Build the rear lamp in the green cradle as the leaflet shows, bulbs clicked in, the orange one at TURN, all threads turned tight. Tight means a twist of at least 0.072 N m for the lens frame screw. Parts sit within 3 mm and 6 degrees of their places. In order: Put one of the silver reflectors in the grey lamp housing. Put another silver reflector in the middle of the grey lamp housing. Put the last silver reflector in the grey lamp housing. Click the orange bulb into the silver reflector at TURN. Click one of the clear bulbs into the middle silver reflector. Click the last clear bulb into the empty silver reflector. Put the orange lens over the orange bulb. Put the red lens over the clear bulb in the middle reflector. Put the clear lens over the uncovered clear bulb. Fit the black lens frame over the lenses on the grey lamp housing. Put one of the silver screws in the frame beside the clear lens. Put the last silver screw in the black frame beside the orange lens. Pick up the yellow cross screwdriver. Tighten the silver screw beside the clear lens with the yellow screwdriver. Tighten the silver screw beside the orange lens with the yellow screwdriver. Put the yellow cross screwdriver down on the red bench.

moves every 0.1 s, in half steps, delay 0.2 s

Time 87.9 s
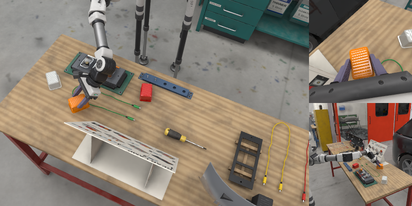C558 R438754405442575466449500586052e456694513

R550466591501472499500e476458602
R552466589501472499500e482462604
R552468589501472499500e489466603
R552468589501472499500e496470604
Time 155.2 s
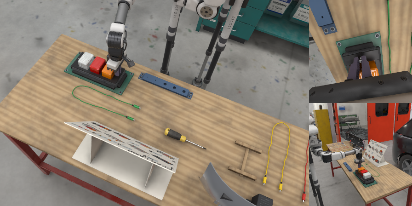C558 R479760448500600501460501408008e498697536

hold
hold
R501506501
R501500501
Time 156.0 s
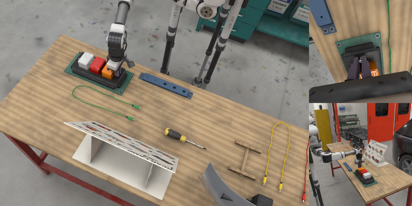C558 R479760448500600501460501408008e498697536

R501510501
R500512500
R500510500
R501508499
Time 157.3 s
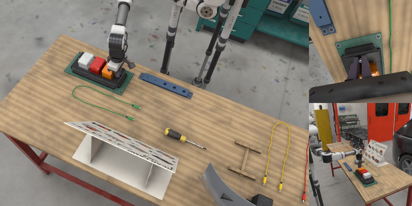C558 R479762448500600501460501408018e498697536

hold
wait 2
R500480500
R500460500
R500448500
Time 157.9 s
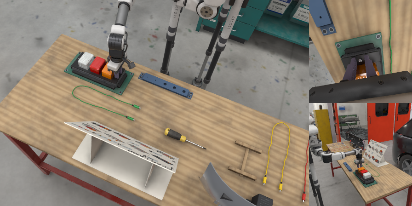C558 R479762448500600501460501408022e498697536

R501448499
R508466488498500496500
R521484476497500492500
R541490454495500485500
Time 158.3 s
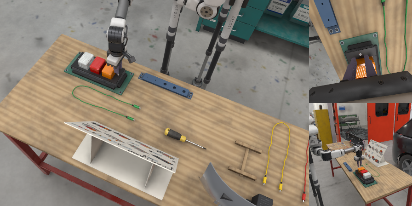C558 R480750447501600500460501408022e498692535

R557488433492500479532
R566488420489500477500
R572490417487500475500
R572492417489500474500
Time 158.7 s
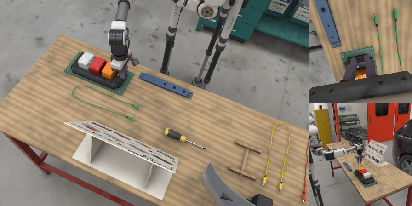C558 R491748434515599495460501408022e496695526

R572494417489500474500
R573496415487500475500
R573500415486502474500
R572502417487502472500
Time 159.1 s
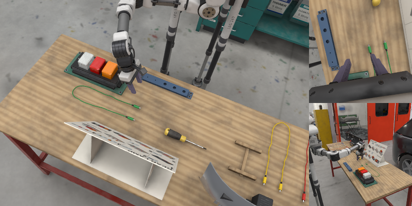C558 R507746416534593486461501408054e495701513

R569506417489500474500
R572510417487500475500
R572512417487500475500
R571514418489500474500
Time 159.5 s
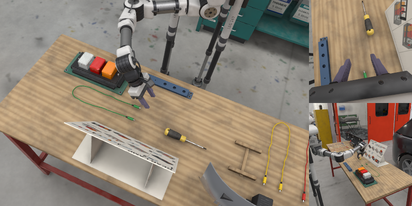C558 R521747400549585479461501408054e496707503

R568516421489500474500
R559524432489502479500
R550532448491502484500
R534532468495500490500
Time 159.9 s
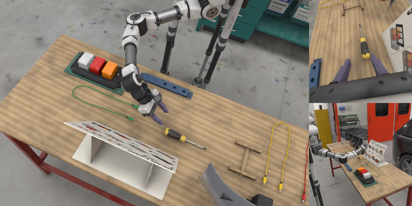C558 R536751382564572473461501408054e500717489

R518528486
R505518497
hold
hold
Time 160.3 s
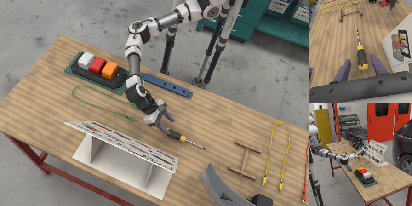C558 R542757376568567471460500408054e504724484

hold
hold
R504512498500502500500
R508526497499502499496
R512540495
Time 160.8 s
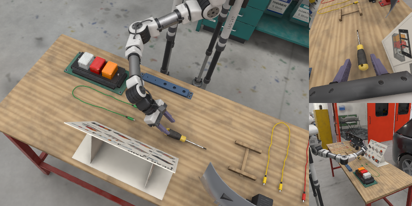C558 R542758376568567471460500408054e504725484

R515548495500502500500
R515548495
R512540495500502500496
R508530497
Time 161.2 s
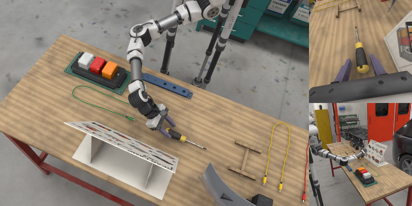C558 R546768375568567469459500409050e505730484

R507518498500500500496
R504508498
hold
hold
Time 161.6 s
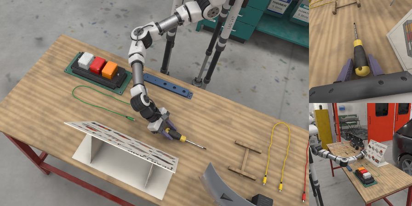C558 R547772374568567469459500409042e506732483

R499500501500500500496
hold
R500500500500500500496
hold
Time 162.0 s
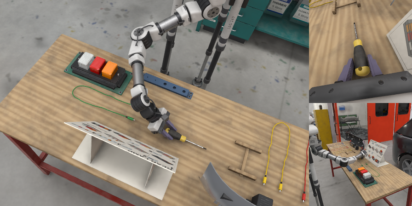C558 R547772374568567469459500409038e506732483

R500500500500500500496
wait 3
R500500500500500500496
hold
hold
R500488500
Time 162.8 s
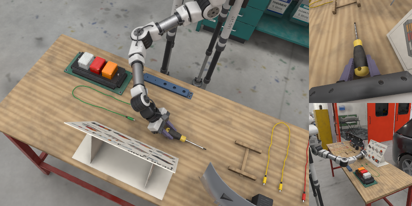C558 R547772374568567469459500409033e506732483

R497472500
R486454509502500504500
R474442523503502508500
R457434536506502514500
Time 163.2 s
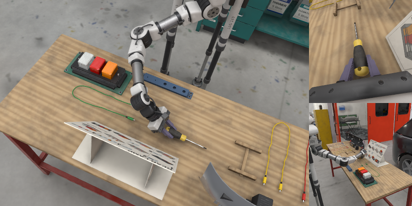C558 R546767375567568469458500409033e505729484

R443432548509504516500
R435432555511504521500
R432434557511504521500
R432434557511504521500
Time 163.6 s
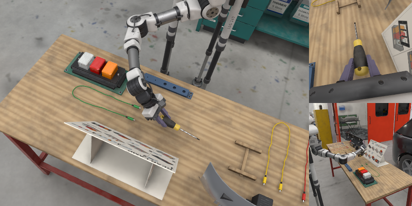C558 R536754383559576471456500410033e501720489

R432434557511504521500
R432436557511504521500
R431438559512504519500
R428442562514504520500
